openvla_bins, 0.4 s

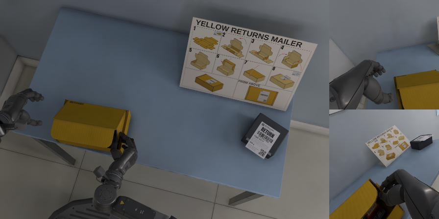R -156 96 1222, -35 -66 66, 93 -35 13, 2, tips 16 37 124, 22 56 126, 4 54 125, -13 55 121, -27 50 110. L -401 2 1138, 37 19 91, 7 97 -23, 64, tips 15 -7 124, 21 -87 126, 4 -86 125, -12 -87 122, -28 -89 109. Base. Camera 2082, 1 -32 -95

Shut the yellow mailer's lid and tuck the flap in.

128 128 128 128 128 128 0 128 128 128 128 128 128 128 128 128 128 128 128 128 128 128 187 142 125 116 98 174 172 128 128 128 128 128 128 128 128 128 128 128 128 128 128 128 128 128 128
